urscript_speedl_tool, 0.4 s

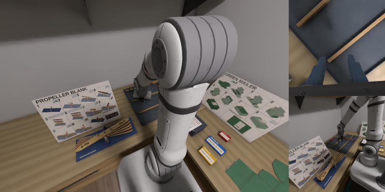R -10 536 465, 2 97 23, 99 1 -14, 40. Base. Camera 660, 0 71 70, 100 0 0

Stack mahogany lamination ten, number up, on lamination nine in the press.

speedl(in_tool([0.170, 0.208, 0.060, 0.15, 0.02, -0.57]), a=5)
rq_move(163)
set_base([0.000, 0.000, 0.000])
